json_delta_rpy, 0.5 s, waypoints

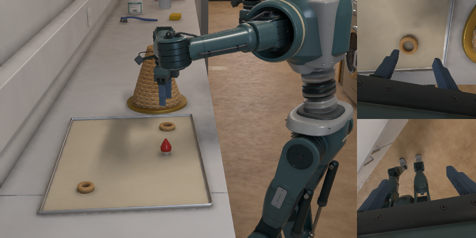R 314 -160 222, 0 0 -100, 0 -100 0, 110. L 401 274 104, 0 0 -100, 37 -93 0, 66. Base. Camera -583 1612 689, 53 -76 -37, -82 -57 -1

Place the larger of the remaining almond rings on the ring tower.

{"right": {"position": {"x": 0.2, "y": -0.2, "z": -0.1}}, "left": {"position": {"x": -15.9, "y": 16.4, "z": -73.2}, "rotation": {"roll": 0.0, "pitch": 0.0, "yaw": -2.0}}, "base": {"forward": -0.3, "left": 0.0, "turn_left": 0.0}}
